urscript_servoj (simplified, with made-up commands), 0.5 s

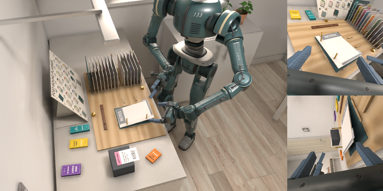R joints 5 18 -69 97 -73 -60 -7, 403 -4 98, 98 13 -14, -11 -21 -97, 96. L joints 56 45 -80 72 143 -43 93, 548 146 149, 24 -85 -46, -95 -30 7, 110. Torso joints 490. Base. Camera 1266 677 1199, -53 -46 -72, -67 74 2
right: servoj([0.0946, 0.3057, -1.2038, 1.6923, -1.2794, -1.0417, -0.1274])
right: rq_move(33)
left: servoj([0.9757, 0.7940, -1.3941, 1.2550, 2.4975, -0.7473, 1.6213])
left: rq_move(0)
set_torso([0.490])
set_base([0.000, 0.000, 0.0000])

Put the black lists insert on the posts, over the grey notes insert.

right: servoj([0.3262, 0.5007, -1.1658, 1.9684, -0.8790, -0.7352, -0.3993])
right: rq_move(127)
set_base([0.000, 0.000, 0.0003])
